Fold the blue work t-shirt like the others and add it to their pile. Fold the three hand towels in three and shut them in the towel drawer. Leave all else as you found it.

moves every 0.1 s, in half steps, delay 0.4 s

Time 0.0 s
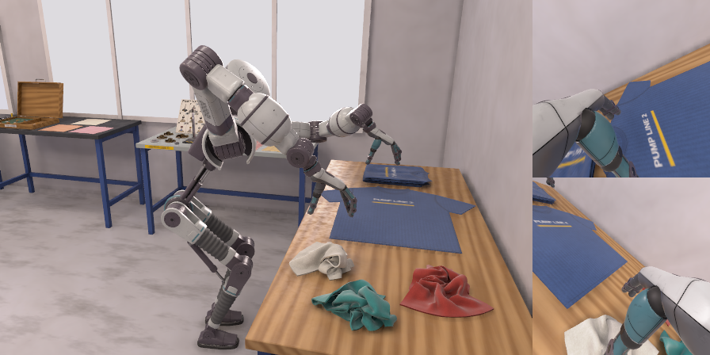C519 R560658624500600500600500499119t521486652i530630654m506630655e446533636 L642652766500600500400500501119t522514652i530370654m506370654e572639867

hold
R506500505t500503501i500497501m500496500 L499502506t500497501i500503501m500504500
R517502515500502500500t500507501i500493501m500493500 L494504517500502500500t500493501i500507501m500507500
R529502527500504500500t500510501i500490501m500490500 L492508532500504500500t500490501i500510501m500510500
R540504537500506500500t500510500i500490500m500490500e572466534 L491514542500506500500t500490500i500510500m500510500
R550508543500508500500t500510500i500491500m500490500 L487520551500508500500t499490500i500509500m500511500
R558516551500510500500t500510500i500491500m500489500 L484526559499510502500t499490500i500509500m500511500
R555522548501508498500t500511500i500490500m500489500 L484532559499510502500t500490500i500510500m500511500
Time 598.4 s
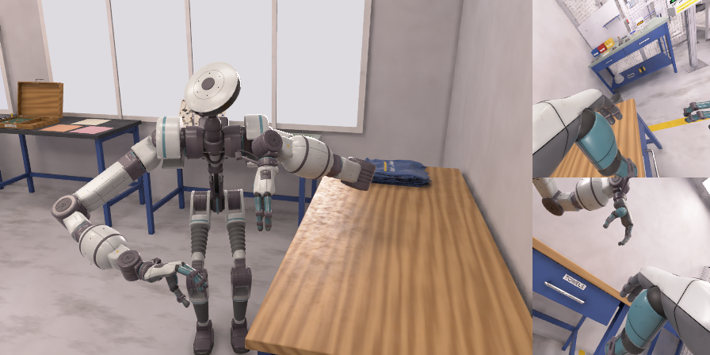C519 R440711570568565465558424471090t521503653i530613655m506613654e302678666 L498648582500600496495504600090t521497653i530387655m505387655e591637664

hold
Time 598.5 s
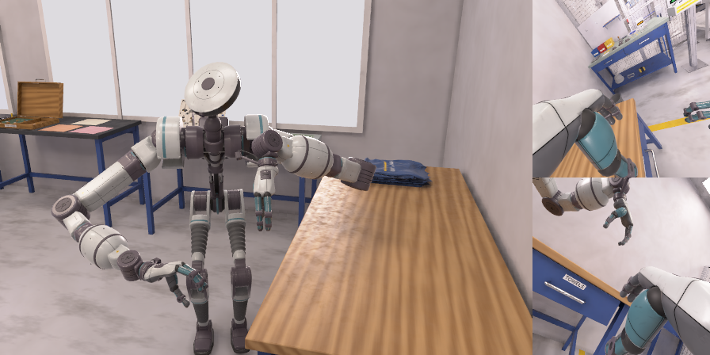C519 R440711570568565465558424471090t521503653i530613655m506613654e302678666 L498648582500600496495504600090t521497653i530387655m505387655e591637664

done
